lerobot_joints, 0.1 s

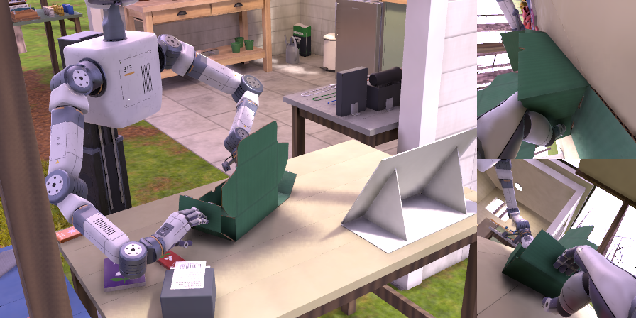R joints 28 38 -21 51 137 -91 -105, 531 -279 63, 13 81 -57, 9 56 82, 56, tips 15 11 124, 20 82 125, 3 83 125, -12 82 122, -27 85 109. L joints 50 39 -86 104 3 -29 -6, 562 36 32, 80 0 -60, 0 100 0, 0, tips 15 -36 124, 20 -50 125, 5 -50 124, -12 -49 121, -28 -49 109. Torso joints 716. Base. Camera 1418 -1355 880, -51 76 -40, 84 54 -5
{"right_j1.pos": 27.6, "right_j2.pos": 38.4, "right_j3.pos": -21.4, "right_j4.pos": 51.0, "right_j5.pos": 136.9, "right_j6.pos": -91.3, "right_j7.pos": -104.8, "right_grip.pos": 59, "right_thumb_x.pos": 15.1, "right_thumb_y.pos": 11.2, "right_thumb_z.pos": 124.5, "right_index_x.pos": 20.4, "right_index_y.pos": 82.4, "right_index_z.pos": 124.8, "right_middle_x.pos": 3.5, "right_middle_y.pos": 82.6, "right_middle_z.pos": 124.9, "right_ring_x.pos": -12.2, "right_ring_y.pos": 82.4, "right_ring_z.pos": 121.7, "right_little_x.pos": -27.2, "right_little_y.pos": 84.9, "right_little_z.pos": 109.2, "left_j1.pos": 50.1, "left_j2.pos": 38.6, "left_j3.pos": -85.7, "left_j4.pos": 104.2, "left_j5.pos": 3.2, "left_j6.pos": -28.8, "left_j7.pos": -5.8, "left_grip.pos": 0, "left_thumb_x.pos": 15.3, "left_thumb_y.pos": -36.3, "left_thumb_z.pos": 124.1, "left_index_x.pos": 19.7, "left_index_y.pos": -49.9, "left_index_z.pos": 125.3, "left_middle_x.pos": 4.6, "left_middle_y.pos": -50.0, "left_middle_z.pos": 124.1, "left_ring_x.pos": -11.8, "left_ring_y.pos": -48.7, "left_ring_z.pos": 120.8, "left_little_x.pos": -27.8, "left_little_y.pos": -49.1, "left_little_z.pos": 109.4, "t1.pos": 715.8, "forward.pos": 0.0, "left.pos": 0.0, "turn_left.pos": 0.0}

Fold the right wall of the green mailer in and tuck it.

{"right_j1.pos": 25.0, "right_j2.pos": 36.1, "right_j3.pos": -21.3, "right_j4.pos": 57.4, "right_j5.pos": 138.7, "right_j6.pos": -86.4, "right_j7.pos": -103.3, "right_grip.pos": 59, "right_thumb_x.pos": 15.2, "right_thumb_y.pos": 10.7, "right_thumb_z.pos": 124.4, "right_index_x.pos": 21.4, "right_index_y.pos": 82.4, "right_index_z.pos": 125.8, "right_middle_x.pos": 3.6, "right_middle_y.pos": 81.8, "right_middle_z.pos": 124.7, "right_ring_x.pos": -12.0, "right_ring_y.pos": 82.4, "right_ring_z.pos": 121.7, "right_little_x.pos": -27.3, "right_little_y.pos": 85.1, "right_little_z.pos": 109.2, "left_j1.pos": 49.7, "left_j2.pos": 38.6, "left_j3.pos": -85.5, "left_j4.pos": 104.0, "left_j5.pos": 2.7, "left_j6.pos": -28.5, "left_j7.pos": -5.6, "left_grip.pos": 0, "left_thumb_x.pos": 18.7, "left_thumb_y.pos": -49.1, "left_thumb_z.pos": 120.1, "left_index_x.pos": 19.8, "left_index_y.pos": -40.8, "left_index_z.pos": 122.2, "left_middle_x.pos": 4.6, "left_middle_y.pos": -48.7, "left_middle_z.pos": 123.5, "left_ring_x.pos": -11.5, "left_ring_y.pos": -46.6, "left_ring_z.pos": 119.8, "left_little_x.pos": -27.7, "left_little_y.pos": -49.0, "left_little_z.pos": 109.4, "t1.pos": 714.2, "forward.pos": 0.1, "left.pos": 0.0, "turn_left.pos": 0.0}
